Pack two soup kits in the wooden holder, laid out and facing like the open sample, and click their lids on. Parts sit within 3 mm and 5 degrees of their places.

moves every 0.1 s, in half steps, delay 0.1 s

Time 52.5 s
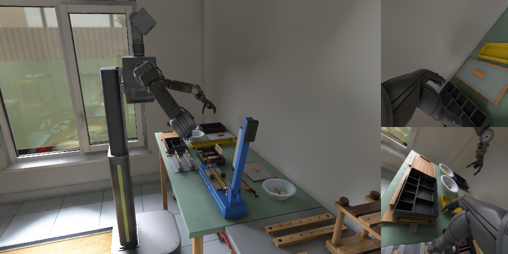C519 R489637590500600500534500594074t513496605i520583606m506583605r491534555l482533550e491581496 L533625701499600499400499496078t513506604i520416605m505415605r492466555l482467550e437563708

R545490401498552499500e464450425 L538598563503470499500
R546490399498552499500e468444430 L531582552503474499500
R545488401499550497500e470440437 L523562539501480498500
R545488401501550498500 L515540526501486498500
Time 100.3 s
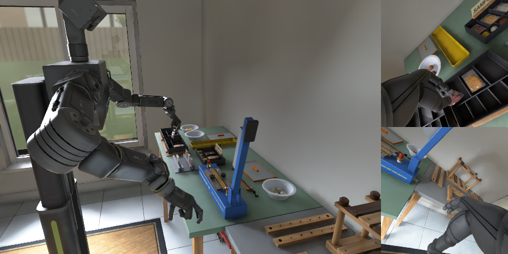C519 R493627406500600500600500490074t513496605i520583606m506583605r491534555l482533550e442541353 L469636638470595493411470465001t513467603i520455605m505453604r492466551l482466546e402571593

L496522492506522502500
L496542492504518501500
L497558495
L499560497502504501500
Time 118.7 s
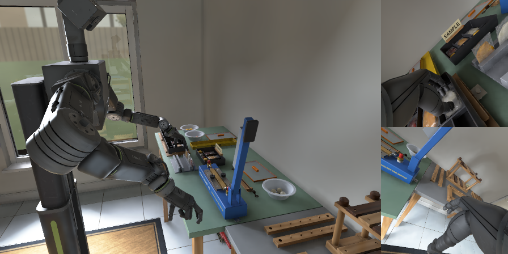C519 R493627406500600500600500490074t513496605i520583606m506583605r491534555l482533550e442541353 L481656608503600500403503476021t513478605i520443605m506446605r491466555l482467550e391586582

L499484502
L499466502m500496500
L497448501
L489438503499500502500m500499499
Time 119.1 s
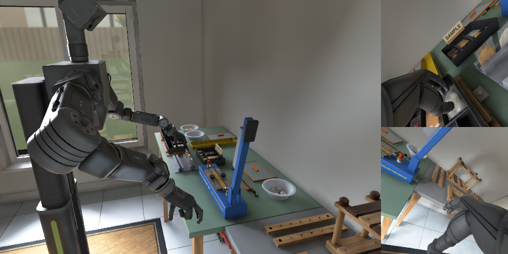C519 R493627406500600500600500490074t513496605i520583606m506583605r491534555l482533550e442541353 L481653609503600500403503476022t513478605i520443605m505442606r491466555l482467550e391586583

L482434504499498504500m500501500
L477444505498498506500
L480458504498498506500
L485478501499498504500
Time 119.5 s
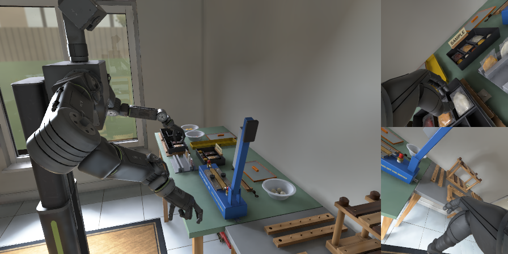C519 R493627406500600500600500490074t513496605i520583606m506583605r491534555l482533550e442541353 L478643609501600500403501475022t513478605i520443605m505443606r491466555l482467550e386581586

L491490501
hold
hold
hold
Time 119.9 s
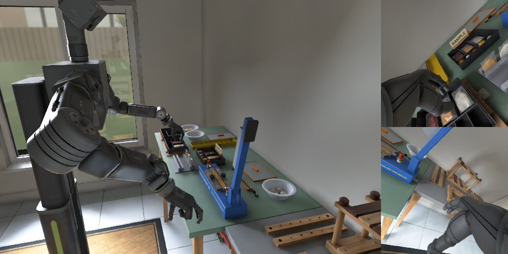C519 R493627406500600500600500490074t513496605i520583606m506583605r491534555l482533550e442541353 L477640610500600500403500475022t513478605i520443605m505443606r491466555l482467550e384579588

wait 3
L504502489t500498499m500502499
L509500472t500495499i500501500m500503499r500500498l500500499
L519500449t500499500i500500501m500501500r501500500l500500501
L528498429t500497500i500501500m500501500r500500499l500500499
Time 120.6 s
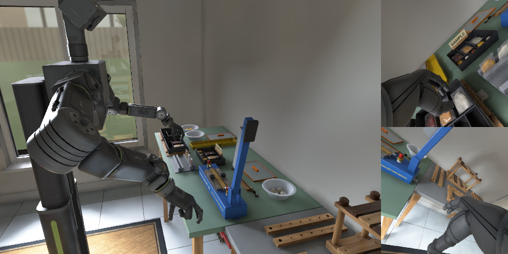C519 R493627406500600500600500490074t513496605i520583606m506583605r491534555l482533550e442541353 L478640607500600500403500474018t513475604i520444605m505445605r492466555l482467549e384580587

L539498410t500502500m500499500r500500501l500500501
L544496392t500502500
L547496383
L547494383
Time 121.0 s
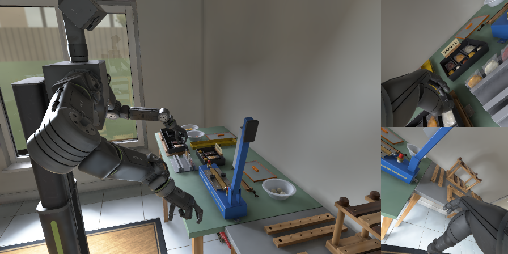C519 R493627406500600500600500490074t513496605i520583606m506583605r491534555l482533550e442541353 L484640593500600500403500475019t513476604i520444605m505444605r492466555l482467550e387585583

L544494392
L537496407
L528498427
L520500447
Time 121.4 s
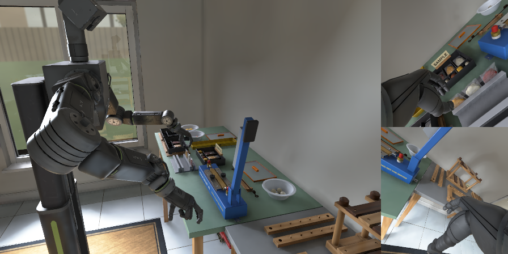C519 R493627406500600500600500490074t513496605i520583606m506583605r491534555l482533550e442541353 L491639576500600500403500474020t513477604i520444605m505444605r492466555l482467550e393592576

L512500470
hold
hold
hold
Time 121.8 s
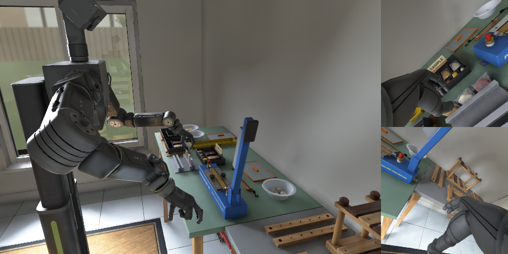C519 R493627406500600500600500490074t513496605i520583606m506583605r491534555l482533550e442541353 L493639571500600500403500474020t513477604i520444605m505444605r492466555l482467550e396594573

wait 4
L499508489
L503518478503500499500
L506534470
L506544470
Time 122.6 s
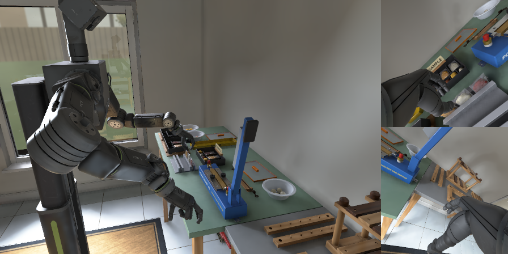C519 R493627406500600500600500490074t513496605i520583606m506583605r491534555l482533550e442541353 L494640569500600500403500475020t513477604i520444605m505444605r492466555l482467550e396595572

L503546478
L502540488500502500500
L499526496
hold
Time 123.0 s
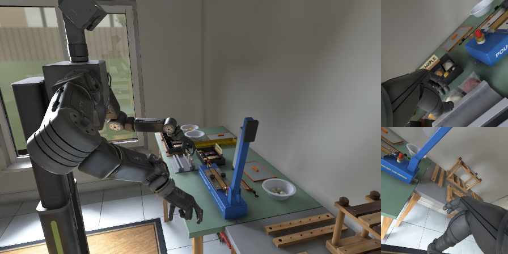C519 R493628406500600500600500490074t513496605i520583606m506583605r491534555l482533550e442541353 L495647565500600501403500475020t513477604i520444605m505444605r492466555l482467550e397597568

L497506501
hold
hold
hold
Lt500496500i500504500m500504500
